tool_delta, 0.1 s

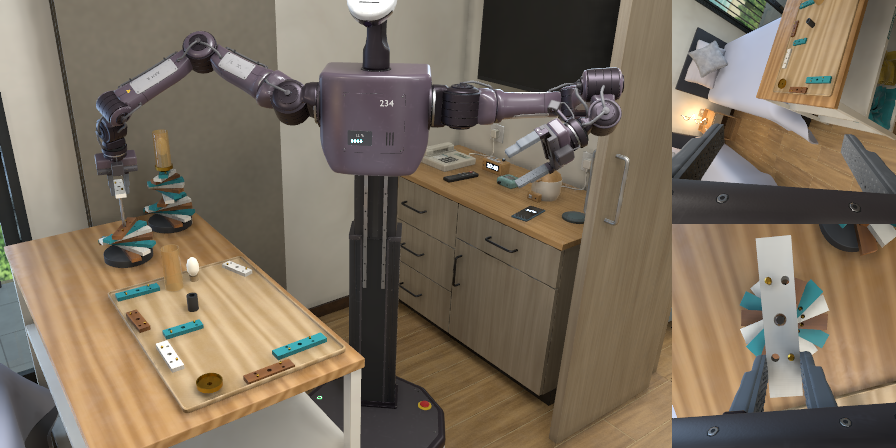R -645 705 1818, -9 97 22, 93 1 37, 29. L 394 478 1362, -86 50 -10, 39 77 51, 110. Base. Camera 951, 0 41 91, 100 0 0

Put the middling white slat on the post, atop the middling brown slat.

R499500504500500500471 L500500500 B500500500
